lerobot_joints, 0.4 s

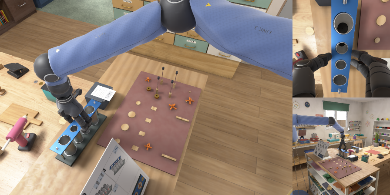R joints 91 5 -117 63 -66 12 -45, 911 44 124, 0 0 -100, -96 -27 0, 54, tips 0 -39 176, 15 38 178, -15 38 178. Torso joints 921. Base. Camera 366 212 909, 41 -49 -77, -75 -66 2
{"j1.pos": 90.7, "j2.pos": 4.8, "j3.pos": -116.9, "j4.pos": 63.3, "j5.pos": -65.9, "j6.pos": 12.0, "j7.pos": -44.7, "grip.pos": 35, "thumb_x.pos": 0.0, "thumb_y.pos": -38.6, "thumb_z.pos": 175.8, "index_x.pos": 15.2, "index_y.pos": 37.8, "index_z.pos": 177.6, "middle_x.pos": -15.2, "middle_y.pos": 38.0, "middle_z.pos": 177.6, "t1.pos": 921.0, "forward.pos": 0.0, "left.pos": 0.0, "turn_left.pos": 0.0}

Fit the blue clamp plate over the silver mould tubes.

{"j1.pos": 90.3, "j2.pos": 4.7, "j3.pos": -117.0, "j4.pos": 63.0, "j5.pos": -65.6, "j6.pos": 11.6, "j7.pos": -44.8, "grip.pos": 26, "thumb_x.pos": 0.0, "thumb_y.pos": -26.6, "thumb_z.pos": 173.8, "index_x.pos": 15.2, "index_y.pos": 28.8, "index_z.pos": 176.6, "middle_x.pos": -15.2, "middle_y.pos": 28.9, "middle_z.pos": 176.6, "t1.pos": 921.1, "forward.pos": 0.0, "left.pos": 0.0, "turn_left.pos": 0.0}
